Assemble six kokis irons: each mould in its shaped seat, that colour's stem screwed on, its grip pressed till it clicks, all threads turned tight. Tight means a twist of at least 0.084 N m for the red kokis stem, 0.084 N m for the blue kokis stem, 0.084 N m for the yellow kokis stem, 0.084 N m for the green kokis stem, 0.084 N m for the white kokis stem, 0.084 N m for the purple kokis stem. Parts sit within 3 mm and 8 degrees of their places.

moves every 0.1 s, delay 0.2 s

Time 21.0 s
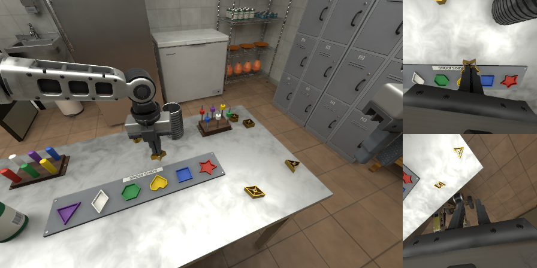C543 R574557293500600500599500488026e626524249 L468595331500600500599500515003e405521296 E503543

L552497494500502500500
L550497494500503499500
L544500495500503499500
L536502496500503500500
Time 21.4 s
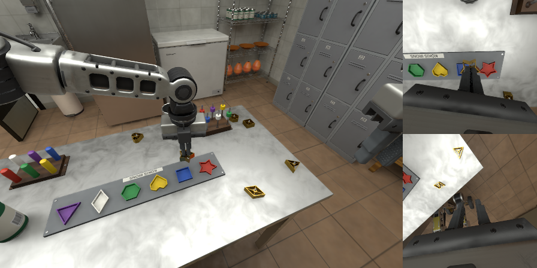C543 R574557293500600500599500488026e626524249 L490594328499600500599501511003e423520303 E503543

L523506498
L512509499501502499500
L504507499
hold
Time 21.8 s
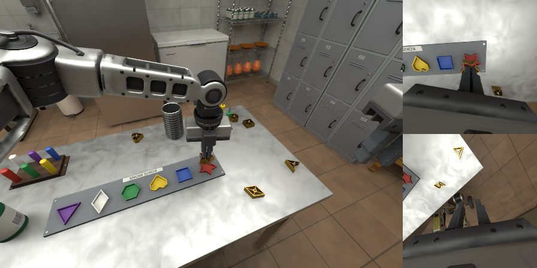C543 R574557293500600500599500488026e626524249 L503596327499600500600501508003e436523306 E503543

hold
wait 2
L499506501
L499511501
L499514500e504504501
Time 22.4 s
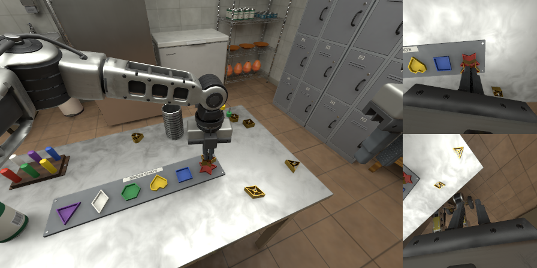C543 R574557293500600500599500488026e626524249 L504597327500600500600500507003e437524307 E503543

L500513500
L500511500
R500500500 L500509500
L500506500
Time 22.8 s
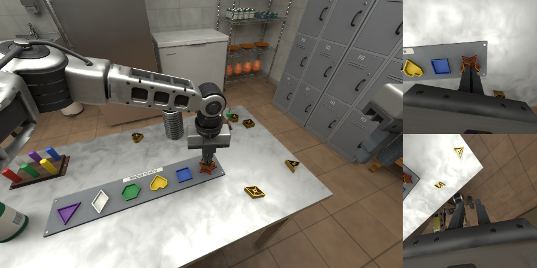C543 R574557293500600500599500488026e626524249 L504602327500600500600500507003e438526307 E503543

L500504500
hold
hold
R504499507 L500501500500500500517
